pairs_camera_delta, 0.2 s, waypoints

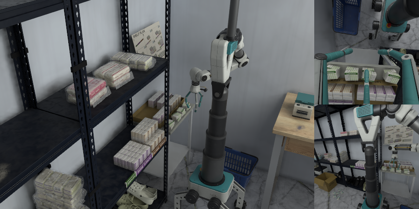R 286 26 2632, 0 87 49, -80 30 -53, 82, tips 0 -53 199, 39 22 199, -37 22 199. Base. Camera 2117, 0 -87 -49

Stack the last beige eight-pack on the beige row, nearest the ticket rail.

position x=-1 y=+0 z=-1 rotation rx=+0.2 ry=+0.1 rz=-0.1 grip=-1 thumb thumb_x=+0 thumb_y=+0 thumb_z=+0 index index_x=+0 index_y=+0 index_z=+0 middle middle_x=+0 middle_y=+0 middle_z=+0 | base forward=+0 left=-14 turn_left=+0.0
